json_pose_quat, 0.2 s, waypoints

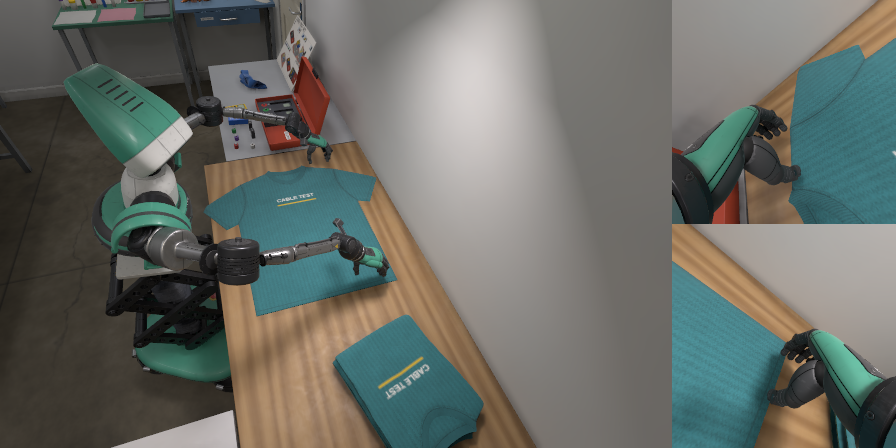R 664 -307 71, -1 0 -100, 100 0 -1, 60, tips 15 10 125, 21 84 125, 4 85 125, -12 86 122, -28 87 109. L 665 297 75, 0 1 -100, -100 0 0, 60, tips 15 -10 125, 21 -84 125, 4 -84 125, -12 -85 121, -27 -84 111. Base. Camera 305 -955 1100, 23 63 -74, 95 -30 4
{"right": {"position": [0.664, -0.307, 0.071], "rotation": [0.002, -0.708, -0.707, 0.002], "gripper": 0.060, "thumb": [0.015, 0.010, 0.125], "index": [0.021, 0.084, 0.125], "middle": [0.004, 0.085, 0.125], "ring": [-0.012, 0.086, 0.122], "little": [-0.028, 0.087, 0.109]}, "left": {"position": [0.665, 0.297, 0.075], "rotation": [0.003, -0.707, 0.707, 0.005], "gripper": 0.060, "thumb": [0.015, -0.010, 0.125], "index": [0.021, -0.084, 0.125], "middle": [0.004, -0.084, 0.125], "ring": [-0.012, -0.085, 0.121], "little": [-0.027, -0.084, 0.111]}, "base": [0.000, 0.000, 0.000]}

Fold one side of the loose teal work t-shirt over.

{"right": {"position": [0.664, -0.307, 0.059], "thumb": [0.015, 0.009, 0.125], "middle": [0.004, 0.084, 0.125], "ring": [-0.012, 0.085, 0.122]}, "left": {"position": [0.665, 0.296, 0.063], "thumb": [0.015, -0.009, 0.125], "index": [0.021, -0.085, 0.126], "little": [-0.028, -0.087, 0.109]}}
